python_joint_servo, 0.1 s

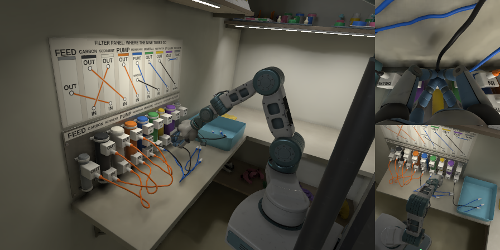R joints 58 -72 20 118 -1 2 -46, 641 -11 938, 62 18 -76, 33 83 46, 3, tips 0 -14 156, 15 0 156, 0 8 153, -8 0 153. Torso joints 579. Base. Camera -102 664 1472, 64 -65 -40, -68 -72 8
arm.servo_j([1.017, -1.259, 0.347, 2.057, -0.023, 0.034, -0.809])
arm.gripper.move(0.003)
arm.move_thumb(0.000, -0.014, 0.156)
arm.move_index(0.015, 0.000, 0.156)
arm.move_middle(0.000, 0.008, 0.153)
arm.move_ring(-0.008, 0.000, 0.153)
torso.move(0.579)
base.move(0.000, 0.000, 0.000)

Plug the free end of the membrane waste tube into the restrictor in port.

arm.servo_j([1.010, -1.251, 0.348, 2.044, -0.025, 0.058, -0.819])
arm.gripper.move(0.000)
arm.move_thumb(0.000, 0.020, 0.130)
arm.move_index(-0.033, 0.000, 0.111)
arm.move_middle(0.000, -0.032, 0.114)
arm.move_ring(0.032, 0.000, 0.114)
